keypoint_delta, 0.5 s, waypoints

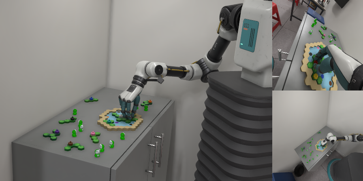R 17 578 1427, 1 100 -3, -64 -2 -77, 10, tips 15 34 124, 24 58 125, 7 58 125, -10 43 56, -22 42 51. Base. Camera 607, 2 31 95, 100 -7 0

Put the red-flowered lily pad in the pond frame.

R491482489519501520481500479t500486500i500514500m500515500r500497505l500499504 B500500500
